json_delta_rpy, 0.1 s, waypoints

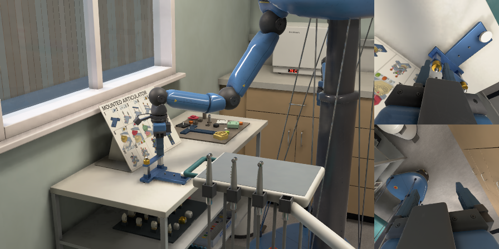R 319 -456 883, 0 0 -100, 0 -100 0, 94. L 172 729 892, 0 0 -100, -88 47 0, 33. Base. Camera -1419 1698 1563, 79 -55 -29, -57 -82 -1

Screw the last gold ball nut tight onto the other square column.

{"right": {"position": {"x": 0.1, "y": 0.1, "z": 0.4}}, "left": {"position": {"x": 0.1, "y": 0.1, "z": 0.2}, "rotation": {"roll": 0.0, "pitch": -0.1, "yaw": -0.6}, "grip": 0.00}, "base": {"forward": 0.1, "left": 0.0, "turn_left": 0.0}}
